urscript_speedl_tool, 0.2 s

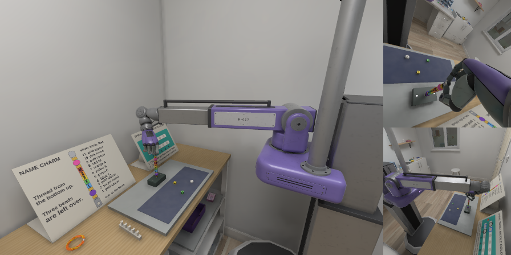R -193 421 848, 0 100 0, 44 0 -90, 0, tips 18 34 104, 19 60 104, 7 33 76, -8 30 69, -17 31 61. Camera 1398, 0 30 95, 100 0 0

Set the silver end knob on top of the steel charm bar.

speedl(in_tool([-0.003, 0.000, 0.012, 0.00, 0.00, 0.00]), a=5)
rq_move(254)
set_thumb([0.000, 0.000, 0.000])
set_index([0.000, 0.000, 0.000])
set_middle([0.000, 0.000, 0.000])
set_ring([0.000, 0.000, 0.000])
set_little([0.000, 0.000, 0.000])
